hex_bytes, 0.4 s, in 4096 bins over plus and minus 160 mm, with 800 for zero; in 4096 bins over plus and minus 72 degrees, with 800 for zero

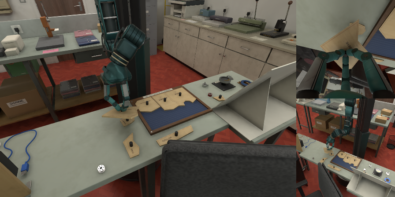R -105 356 431, 8 93 -36, 99 -3 13, 6, tips 0 -11 152, 10 6 152, -10 6 152. Base. Camera 463, -2 60 80, 100 3 0

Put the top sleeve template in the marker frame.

8D1C918E578F93D4E7FFF800800800800800800800800800800800800
